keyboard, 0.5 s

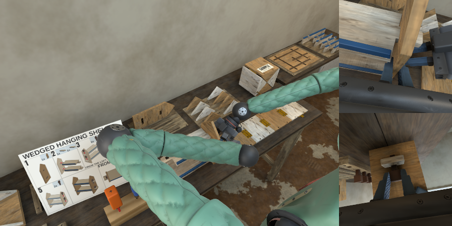R 183 959 714, -66 61 -44, 55 1 -83, 24. L 186 918 663, -43 62 66, 84 1 54, 12. Base. Camera 1045, -2 72 69, 100 3 0

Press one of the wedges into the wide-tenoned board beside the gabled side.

R> f11 i1 l1 x24 L> x12
